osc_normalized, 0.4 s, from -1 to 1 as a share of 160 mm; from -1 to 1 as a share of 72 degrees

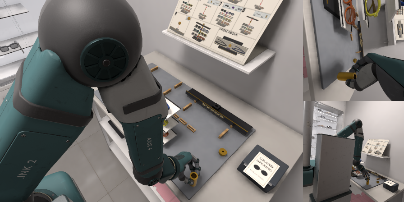R -79 -406 93, -53 -19 -83, 34 -94 -1, 19, tips 15 29 124, 21 64 126, 3 63 125. Base. Camera -179 -157 712, 54 -45 -71, -66 -75 -3

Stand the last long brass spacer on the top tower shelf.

[0.286, -0.064, 0.518, 0.057, -0.016, 0.079, 0.91, 0.000, 0.000, 0.000, 0.000, 0.000, 0.000, 0.000, 0.000, 0.000, 0.000, 0.000, 0.000]
